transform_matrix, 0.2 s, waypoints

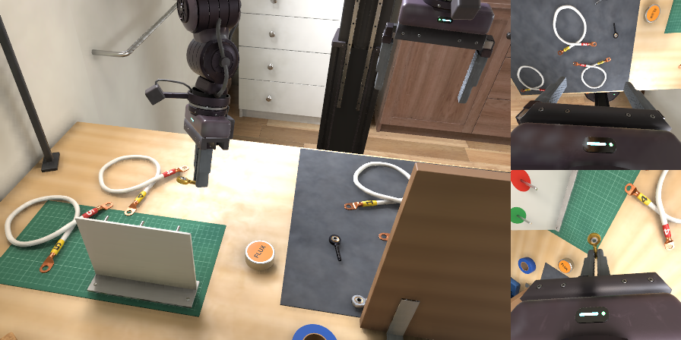R 608 -202 95, 33 -2 -95, -73 -64 -24, 5. L 498 119 279, 0 0 -100, 0 -100 0, 110. Camera 1093 41 555, -74 -22 -63, -30 95 2
right matrix: 0.599 -0.731 0.326 0.608 -0.770 -0.638 -0.017 -0.202 0.220 -0.241 -0.945 0.095; gripper: 0.005
left matrix: 1.000 0.000 -0.002 0.498 0.000 -1.000 0.001 0.119 -0.002 -0.001 -1.000 0.279; gripper: 0.110

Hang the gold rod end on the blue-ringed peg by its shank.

right matrix: 0.640 -0.563 0.522 0.625 -0.632 -0.773 -0.058 -0.225 0.436 -0.293 -0.851 0.104; gripper: 0.000
left matrix: 1.000 0.000 -0.001 0.498 0.000 -1.000 0.001 0.119 -0.001 -0.001 -1.000 0.279
